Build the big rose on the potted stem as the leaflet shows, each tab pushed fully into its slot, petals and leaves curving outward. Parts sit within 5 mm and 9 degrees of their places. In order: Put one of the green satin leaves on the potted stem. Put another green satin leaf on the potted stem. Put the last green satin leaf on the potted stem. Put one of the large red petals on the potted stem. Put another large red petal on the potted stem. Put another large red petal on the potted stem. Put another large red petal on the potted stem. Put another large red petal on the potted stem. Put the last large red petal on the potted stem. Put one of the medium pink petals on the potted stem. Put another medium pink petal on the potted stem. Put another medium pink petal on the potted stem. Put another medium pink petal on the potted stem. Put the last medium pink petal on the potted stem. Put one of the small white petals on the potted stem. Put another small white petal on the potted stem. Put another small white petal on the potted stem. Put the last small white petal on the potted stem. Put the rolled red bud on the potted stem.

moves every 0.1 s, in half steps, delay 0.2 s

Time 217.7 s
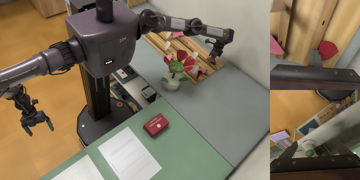C554 R394766363525591466596481520110e383642346 L666760513500600499562501579000e597668487

L495452497e495458532
L496450500e497468521
L496470500e498484511
L497490501e500496500
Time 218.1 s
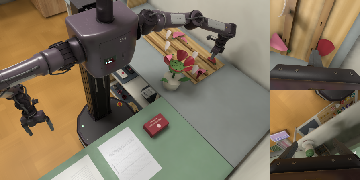C554 R394766363525591466596481520110e383642346 L665751514500600499562500579000e596661493

Le502500497
hold
hold
hold
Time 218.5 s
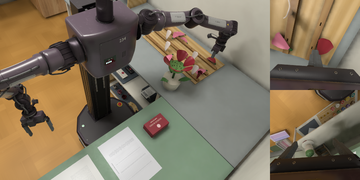C554 R394766363525591466596481520110e383642346 L665749514500600499562500579000e596658494

hold
L497498498
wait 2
L497496498500504500540
L500494488503518495540
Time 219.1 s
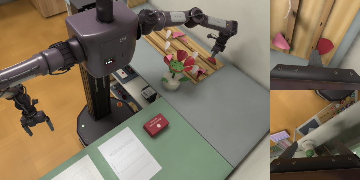C554 R394766363525591466596481520110e383642346 L665749513500600499562501579000e596658495

L507492476504534489540
L511486465505546484540
L515486455507556481540
L515486451508558482540
